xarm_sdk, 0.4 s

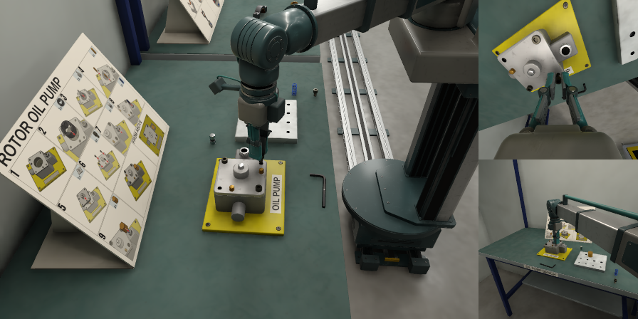R 542 598 964, 0 0 -100, -43 -90 0, 11. Base. Camera 502 1197 1477, 10 -74 -67, -99 -10 -3
arm.set_servo_cartesian([541.6, 598.3, 963.7, -179.9, -0.2, -25.5])
arm.set_gripper_position(95)
base.move(0.0, 0.0, 0.0)

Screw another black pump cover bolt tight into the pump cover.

arm.set_servo_cartesian([540.9, 597.8, 955.3, -179.9, -0.2, -25.5])
arm.set_gripper_position(1)
base.move(0.0, -0.3, 0.0)
